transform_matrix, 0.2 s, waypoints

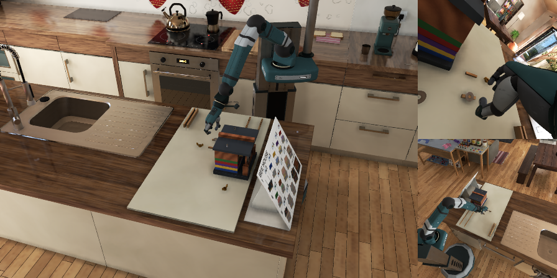R 489 -441 65, 1 -3 -100, 70 -72 3, 23, tips 16 19 108, 17 69 107, 6 44 74. Base. Camera 2126 -507 1227, -81 2 -59, 4 100 -2
matrix: 0.718 0.696 0.009 0.489 0.696 -0.717 -0.034 -0.441 -0.017 0.030 -0.999 0.065; gripper: 0.023; thumb: 0.016 0.019 0.108; index: 0.017 0.069 0.107; middle: 0.006 0.044 0.074
base: 0.000 0.000 0.000

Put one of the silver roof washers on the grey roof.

matrix: 0.722 0.692 0.021 0.488 0.692 -0.722 -0.028 -0.426 -0.004 0.035 -0.999 0.047; gripper: 0.016; thumb: 0.016 0.026 0.105; index: 0.018 0.065 0.106; middle: 0.006 0.043 0.072
